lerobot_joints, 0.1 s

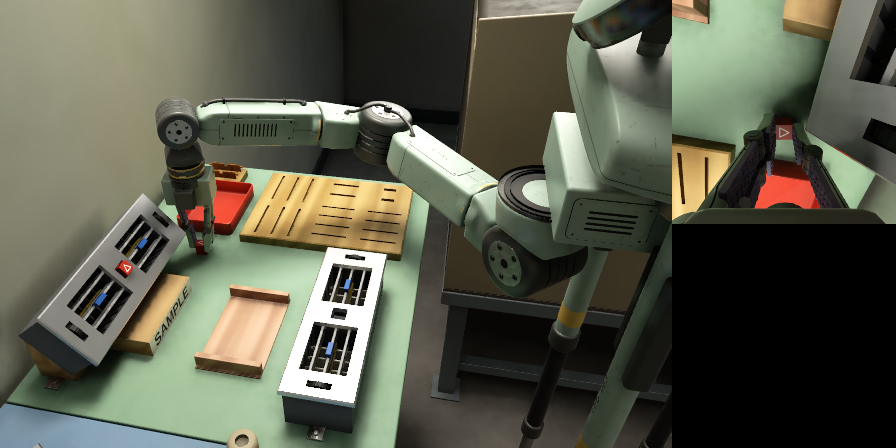R joints 50 95 -81 78 93 -100 -72, 811 -107 15, 0 0 -100, 98 19 0, 19. Torso joints 584. Base. Camera 363 687 706, 18 -78 -61, -98 -21 -2
{"j1.pos": 49.6, "j2.pos": 94.6, "j3.pos": -80.8, "j4.pos": 78.3, "j5.pos": 92.9, "j6.pos": -99.9, "j7.pos": -71.8, "grip.pos": 16, "t1.pos": 584.3, "forward.pos": 0.0, "left.pos": 0.0, "turn_left.pos": 0.0}

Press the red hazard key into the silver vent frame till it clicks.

{"j1.pos": 49.6, "j2.pos": 94.6, "j3.pos": -80.8, "j4.pos": 78.3, "j5.pos": 92.9, "j6.pos": -99.9, "j7.pos": -71.8, "grip.pos": 0, "t1.pos": 584.3, "forward.pos": 0.0, "left.pos": 0.0, "turn_left.pos": 0.0}
